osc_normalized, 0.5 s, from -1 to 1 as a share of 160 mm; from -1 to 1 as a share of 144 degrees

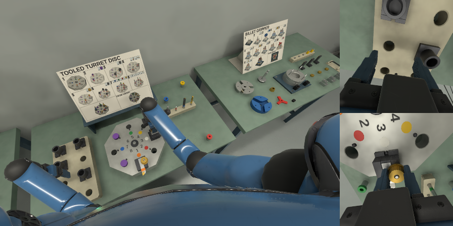R 489 4 945, 0 0 -100, 96 27 0, 31. L 315 488 931, 0 0 -100, 25 -97 0, 74. Base. Head -11 58. Camera 98 -13 1718, 52 -10 -85, -20 -98 0

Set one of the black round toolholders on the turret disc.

[-0.003, -0.001, -0.002, 0.000, 0.001, -0.339, 0.57, 0.000, 0.000, 0.000, 0.000, 0.000, 0.000, -0.58, 0.000, 0.000, 0.000, 0.000, 0.000]
